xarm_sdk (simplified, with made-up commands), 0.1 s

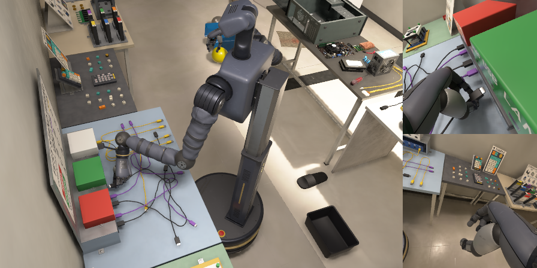R 367 -398 294, -9 18 -98, 90 43 0, 16, tips 15 25 125, 15 69 126, 7 43 74, -10 40 66, -22 39 60. L 388 508 42, 19 29 -94, 78 -63 -3, 5, tips 18 -34 124, 15 -62 126, 6 -45 62, -10 -43 56, -22 -42 51. Base. Camera -358 1142 1423, 30 -60 -74, -87 -49 5
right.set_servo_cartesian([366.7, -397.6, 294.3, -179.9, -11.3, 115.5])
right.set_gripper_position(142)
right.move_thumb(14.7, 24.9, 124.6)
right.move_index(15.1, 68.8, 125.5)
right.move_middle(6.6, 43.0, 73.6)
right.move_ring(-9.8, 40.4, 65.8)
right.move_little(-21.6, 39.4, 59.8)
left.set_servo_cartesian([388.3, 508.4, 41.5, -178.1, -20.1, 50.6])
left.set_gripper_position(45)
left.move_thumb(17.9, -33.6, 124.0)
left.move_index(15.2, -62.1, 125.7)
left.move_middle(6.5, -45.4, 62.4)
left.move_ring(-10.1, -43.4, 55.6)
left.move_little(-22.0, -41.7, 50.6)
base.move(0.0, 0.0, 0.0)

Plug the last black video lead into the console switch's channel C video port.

right.set_gripper_position(137)
right.move_thumb(14.8, 25.4, 124.2)
right.move_index(14.9, 69.0, 125.5)
right.move_middle(6.6, 43.2, 73.8)
right.move_ring(-9.9, 40.4, 65.7)
right.move_little(-21.3, 39.2, 59.3)
left.set_servo_cartesian([392.2, 506.0, 41.4, -178.1, -20.1, 50.5])
left.set_gripper_position(0)
left.move_thumb(20.4, -60.6, 112.9)
left.move_index(20.6, -34.0, 113.8)
left.move_middle(6.4, -45.5, 62.5)
left.move_ring(-10.2, -43.1, 55.6)
left.move_little(-21.4, -41.7, 51.4)
